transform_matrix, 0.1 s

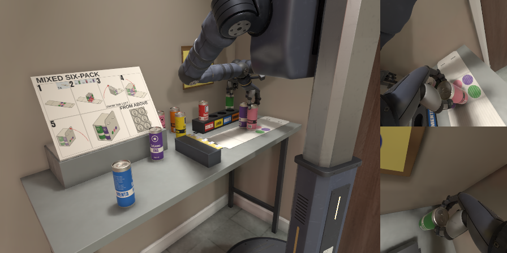R 749 -223 933, 0 0 -100, 91 -40 0, 45, tips 15 15 124, 25 76 125, 6 74 125, -10 43 56, -22 42 51. L 443 -164 934, 0 0 -100, -36 93 0, 46, tips 16 -15 124, 23 -76 125, 6 -76 125, -10 -43 56, -22 -42 51. Base. Camera -522 621 1254, 86 -38 -33, -41 -91 -3
right matrix: 0.405 0.914 0.003 0.749 0.914 -0.405 0.001 -0.223 0.002 0.003 -1.000 0.933; gripper: 0.045; thumb: 0.015 0.015 0.124; index: 0.025 0.076 0.125; middle: 0.006 0.074 0.125; ring: -0.010 0.043 0.056; little: -0.022 0.042 0.051
left matrix: -0.933 -0.360 0.000 0.443 -0.360 0.933 -0.002 -0.164 0.001 -0.002 -1.000 0.934; gripper: 0.046; thumb: 0.016 -0.015 0.124; index: 0.023 -0.076 0.125; middle: 0.006 -0.076 0.125; ring: -0.010 -0.043 0.056; little: -0.022 -0.042 0.051
base: 0.000 0.000 0.000

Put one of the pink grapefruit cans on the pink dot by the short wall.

right matrix: 0.397 0.918 0.003 0.748 0.918 -0.397 0.001 -0.225 0.002 0.003 -1.000 0.941; gripper: 0.030; thumb: 0.018 0.041 0.119; index: 0.022 0.062 0.123; middle: 0.005 0.064 0.122; ring: -0.011 0.042 0.056
left matrix: -0.933 -0.360 -0.001 0.443 -0.360 0.933 -0.002 -0.164 0.002 -0.002 -1.000 0.933; gripper: 0.032; thumb: 0.016 -0.018 0.124; index: 0.023 -0.075 0.125; middle: 0.006 -0.075 0.125; little: -0.021 -0.042 0.051
